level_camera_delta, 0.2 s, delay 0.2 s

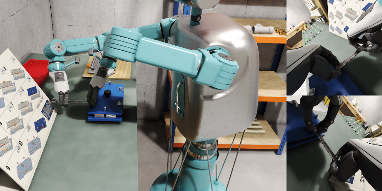R -278 595 957, 0 100 0, 30 0 -95, 0, tips 17 39 106, 19 51 107, 6 44 68. L -166 563 958, -21 98 3, 15 0 99, 14, tips 16 -32 124, 24 -61 125, 6 -62 124. Base. Camera 635, 2 49 87, 100 -5 0

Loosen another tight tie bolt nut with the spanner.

R500497500500500500501t500502499i500499500m500500499 L500499500500500500498t500498500i500502500m500500501 B500500500
